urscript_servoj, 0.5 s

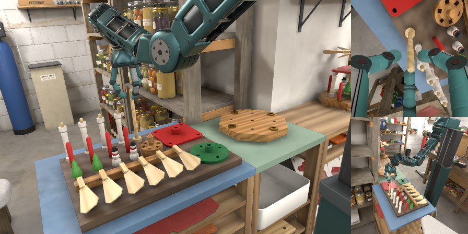R joints -28 45 69 -40 -101 -115, 584 189 994, 0 0 -100, -65 76 0, 30, tips 0 -24 153, 20 12 152, -20 12 152. Torso joints 732. Base. Camera -216 317 1213, 88 -30 -36, -35 -94 -6
servoj([-0.4882, 0.7860, 1.2052, -0.6950, -1.7594, -2.0095])
rq_move(203)
set_thumb([0.000, -0.024, 0.153])
set_index([0.020, 0.012, 0.152])
set_middle([-0.020, 0.012, 0.152])
set_torso([0.732])
set_base([0.000, 0.000, 0.0000])

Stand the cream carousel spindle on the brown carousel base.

servoj([-0.4872, 0.7423, 1.0977, -0.6812, -1.6396, -1.9107])
rq_move(202)
set_base([0.000, 0.000, 0.0003])
